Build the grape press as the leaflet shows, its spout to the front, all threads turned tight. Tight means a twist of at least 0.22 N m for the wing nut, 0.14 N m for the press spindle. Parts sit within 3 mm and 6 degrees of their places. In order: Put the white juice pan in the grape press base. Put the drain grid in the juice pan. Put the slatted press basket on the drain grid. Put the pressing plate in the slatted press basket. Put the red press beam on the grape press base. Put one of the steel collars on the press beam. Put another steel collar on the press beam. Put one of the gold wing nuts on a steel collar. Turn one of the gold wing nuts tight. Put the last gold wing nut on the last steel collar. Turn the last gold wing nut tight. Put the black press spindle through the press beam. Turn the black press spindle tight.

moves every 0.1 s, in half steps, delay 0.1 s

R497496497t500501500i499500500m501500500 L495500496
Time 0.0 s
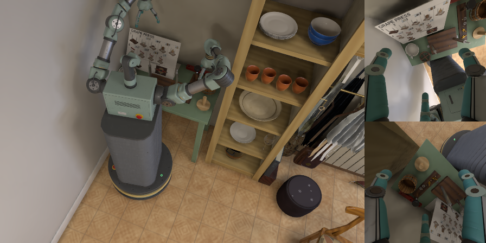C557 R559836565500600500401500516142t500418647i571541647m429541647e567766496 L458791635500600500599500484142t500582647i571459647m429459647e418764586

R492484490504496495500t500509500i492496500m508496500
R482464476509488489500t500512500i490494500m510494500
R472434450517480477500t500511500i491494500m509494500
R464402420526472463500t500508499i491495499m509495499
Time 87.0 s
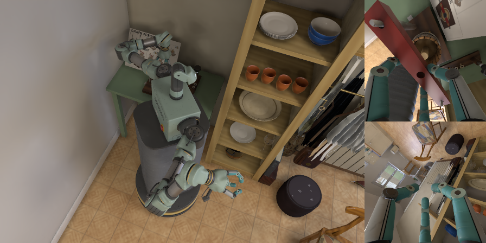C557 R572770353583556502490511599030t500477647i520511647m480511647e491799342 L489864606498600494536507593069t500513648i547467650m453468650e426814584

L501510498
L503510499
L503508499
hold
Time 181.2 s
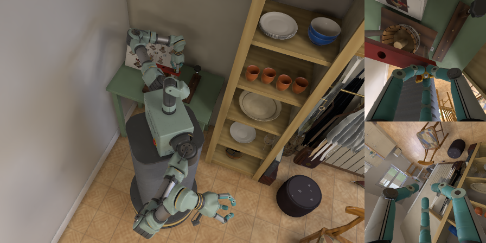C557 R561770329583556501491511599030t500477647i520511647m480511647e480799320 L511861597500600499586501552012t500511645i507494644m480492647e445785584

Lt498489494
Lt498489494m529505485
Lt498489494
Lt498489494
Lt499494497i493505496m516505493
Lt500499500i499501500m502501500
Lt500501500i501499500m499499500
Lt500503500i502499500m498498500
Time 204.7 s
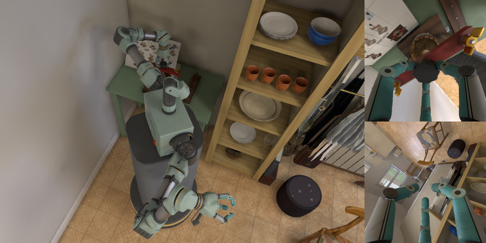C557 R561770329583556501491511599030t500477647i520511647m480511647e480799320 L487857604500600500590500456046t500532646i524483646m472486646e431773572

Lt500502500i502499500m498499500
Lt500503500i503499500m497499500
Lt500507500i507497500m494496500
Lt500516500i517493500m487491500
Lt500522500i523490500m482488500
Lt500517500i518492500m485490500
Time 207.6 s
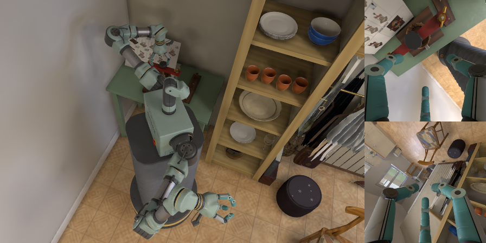C557 R561770329583556501491511599030t500477647i520511647m480511647e480799320 L482835589500600500590500456100t500558646i550471647m450471647e422762557

L500498500
done
